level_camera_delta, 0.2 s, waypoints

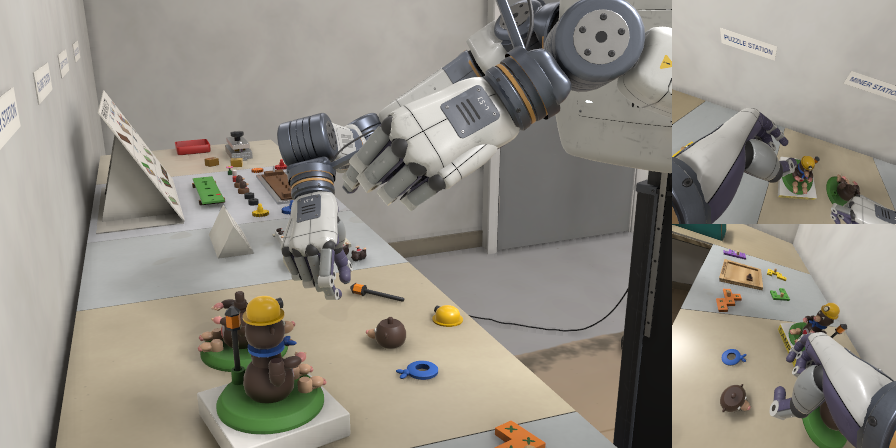R -7 374 854, 25 97 -6, -22 0 -98, 26, tips 16 18 107, 16 75 108, 6 43 73, -10 40 65, -21 39 59. L 24 159 628, -56 64 52, 68 0 73, 11, tips 15 -28 125, 15 -66 125, 6 -44 74, -10 -40 66, -22 -39 59. Base. Camera 470, -1 31 95, 100 4 0

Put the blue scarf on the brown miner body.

R543518480497516489504t500498499i500503499m500500501r500500501l500500501 L500500500500500500499t500500500i500500500m500500500r500500500l500500500 B500500500
